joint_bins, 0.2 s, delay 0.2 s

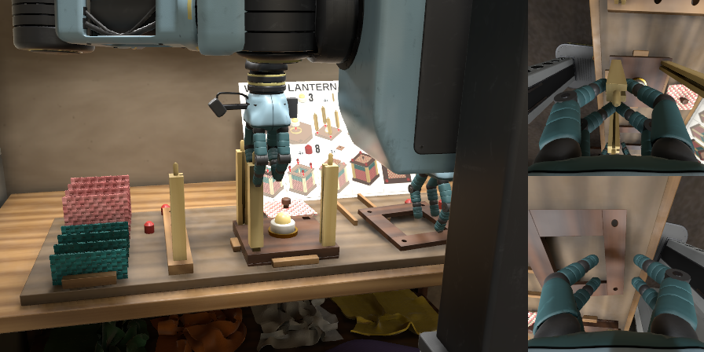R joints 102 34 -128 123 -101 58 79, 350 -113 69, 2 0 -100, -98 -19 -2, 46, tips 19 -31 131, 19 31 131, -19 31 131, -19 -31 131. L joints 91 70 -97 141 85 -85 -104, 318 207 172, 0 0 -100, 100 9 0, 16, tips 18 16 131, 19 -16 131, -19 -6 128, -19 6 128. Torso joints 733. Base. Camera -502 333 414, 95 -14 -28, -15 -99 0

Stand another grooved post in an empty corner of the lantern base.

128 128 128 128 128 128 128 104 128 128 128 128 128 128 128 128 128 128 128 128 126 127 127 127 125 129 128 3 128 128 128 128 128 128 128 128 128 128 128 128 128 128 128 128
